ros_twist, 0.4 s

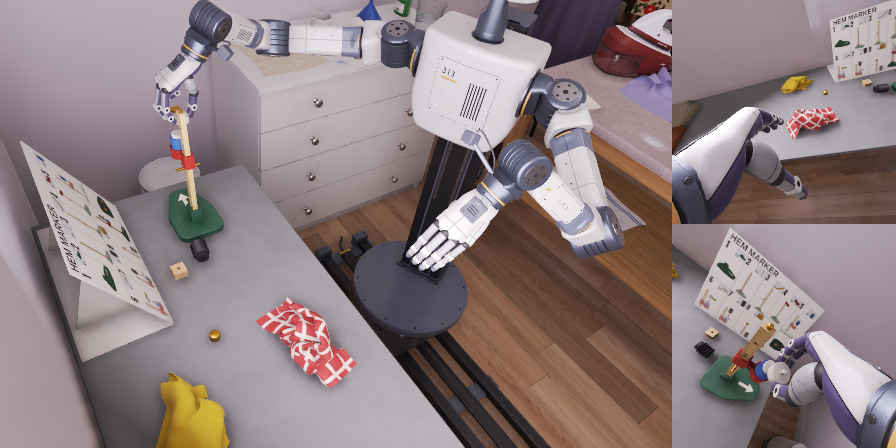R 603 -506 291, 1 5 -100, 93 -37 -1, 28, tips 15 25 124, 24 69 125, 6 67 125, -10 42 56, -22 42 51. L 596 141 287, -6 -33 -94, -99 16 0, 96, tips 15 12 123, 21 -106 124, 4 -106 125, -13 -107 122, -28 -104 102. Base. Camera 1312 289 991, -64 -32 -70, -53 84 10

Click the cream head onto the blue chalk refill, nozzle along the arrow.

right_twist: {linear: {x: 0.034, y: -0.003, z: -0.033}, angular: {x: 0.00, y: 0.00, z: 0.00}}
right_gripper: {position: 0.013}
right_thumb: {thumb_x: 0.000, thumb_y: 0.000, thumb_z: 0.000}
right_index: {index_x: 0.000, index_y: 0.000, index_z: 0.000}
right_middle: {middle_x: 0.000, middle_y: 0.000, middle_z: 0.000}
right_ring: {ring_x: 0.000, ring_y: 0.000, ring_z: 0.000}
right_little: {little_x: 0.000, little_y: 0.000, little_z: 0.000}
left_twist: {linear: {x: 0.000, y: 0.000, z: 0.000}, angular: {x: 0.00, y: 0.00, z: 0.00}}
left_gripper: {position: 0.096}
left_thumb: {thumb_x: 0.000, thumb_y: 0.000, thumb_z: 0.000}
left_index: {index_x: 0.000, index_y: 0.000, index_z: 0.000}
left_middle: {middle_x: 0.000, middle_y: 0.000, middle_z: 0.000}
left_ring: {ring_x: 0.000, ring_y: 0.000, ring_z: 0.000}
left_little: {little_x: 0.000, little_y: 0.000, little_z: 0.000}
cmd_vel: {linear: {x: 0.000, y: 0.000}, angular: {z: 0.000}}
